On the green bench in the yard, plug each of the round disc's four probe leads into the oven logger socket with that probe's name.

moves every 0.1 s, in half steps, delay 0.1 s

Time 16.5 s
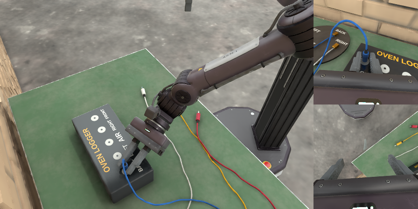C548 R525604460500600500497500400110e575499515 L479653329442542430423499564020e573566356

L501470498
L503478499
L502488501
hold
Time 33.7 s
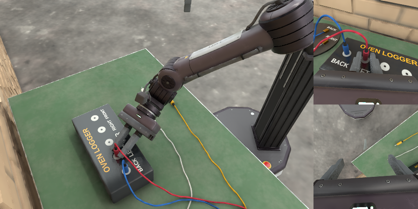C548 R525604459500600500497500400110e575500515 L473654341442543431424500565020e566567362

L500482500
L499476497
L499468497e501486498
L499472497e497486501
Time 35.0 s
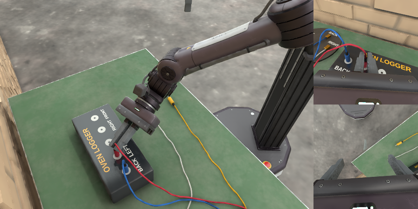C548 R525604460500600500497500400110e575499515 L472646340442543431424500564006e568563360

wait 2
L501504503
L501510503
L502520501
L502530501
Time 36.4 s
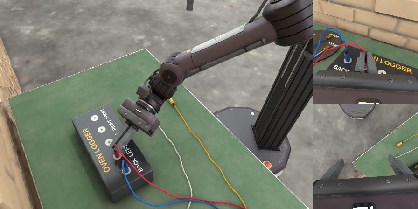C548 R527604461500600500497500400110e574500514 L472647340441536428422498563005e565566363

L503508502
L503498502
L503494502
L502492504
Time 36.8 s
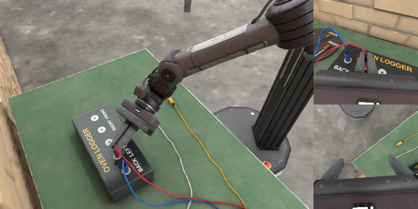C548 R525605459501600500497500400110e574500514 L472647340442542431423500564005e568564360

hold
L502492504
hold
hold
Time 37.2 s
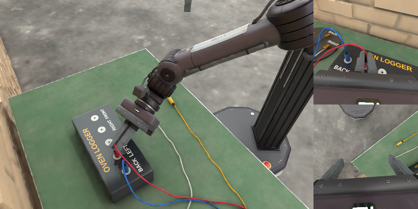C548 R525604459500600500497500400110e575499515 L472647340442543431424500564005e568564360

hold
L504490505
L507488504
L507486504
hold
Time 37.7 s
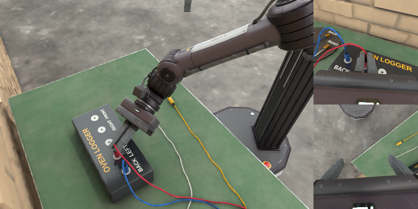C548 R525605459500600500497500400110e575499515 L472647340442543431424500565005e569563360

hold
L506490506
L506494506497498501526
hold
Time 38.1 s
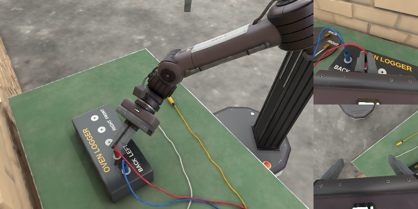C548 R525604459500600500497500400110e575499516 L472647340442543431424499565005e569563359

L505494503
L505494503
hold
hold
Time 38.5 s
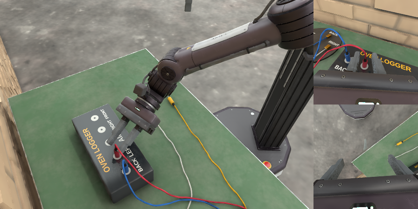C548 R526604460500600500497500400110e575499515 L472646340442543431423500564031e569564360

hold
hold
hold
hold
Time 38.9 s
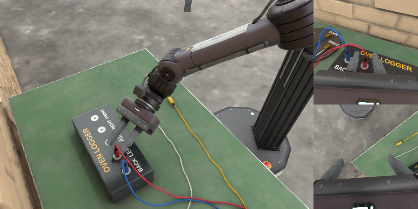C548 R525605459500600500497500400110e574499515 L472647340442543431423500564031e568564360

hold
hold
L502500501
L502502501
hold
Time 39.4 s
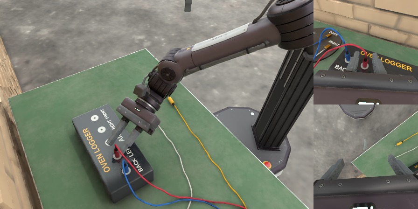C548 R525604460500600500497500400110e575499515 L472647340442543431423500564031e568564360

hold
hold
L509492508
L517484518
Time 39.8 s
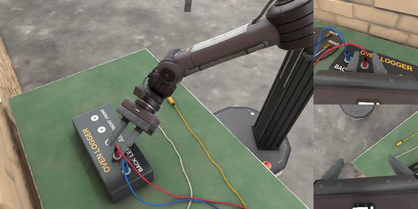C548 R525605460500600500497500400110e574499515 L472647340442543431423500564031e568564360

L525468532502500501500
L530456542506500501500
L529454544518500502500
L525458543531498503500
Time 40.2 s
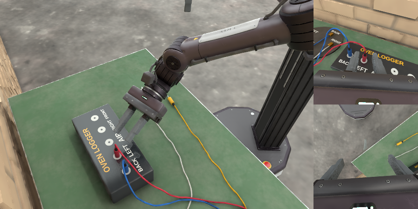C548 R525605460500600500497500400110e574499515 L478640347442545432423497564031e572562357

L519462542537496501500
L514468542538494500500
L510474541538494500500e506486494
L509478543538494500500
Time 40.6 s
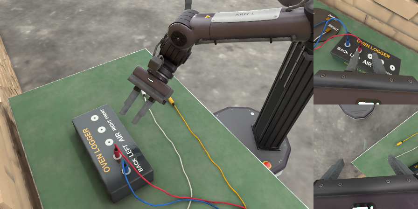C548 R525604459500600500497500400110e574499515 L481633356443562445422479559031e579560352

L508482545537492497500
L511486544538492495500
L510490546536492494500
L508492547536490494500
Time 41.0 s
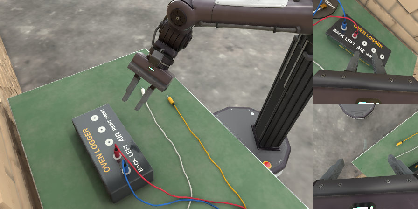C548 R525604460500600500497500400110e575499515 L483630366447576462418466546031e581558351

L506496551536490494500
L506500551536490491500
L507504554535490489500
L508506556535490489500
